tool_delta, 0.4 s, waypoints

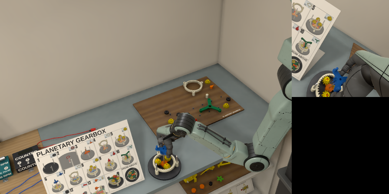R -1 1139 994, -6 99 -11, -41 8 91, 32, tips 19 21 148, 20 90 150, 8 54 76, -13 51 67. Base. Camera 1271, -5 64 77, 100 8 0

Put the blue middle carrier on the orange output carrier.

R498501517500500500485t501508499i501492499m500500500r500500500 B500500500
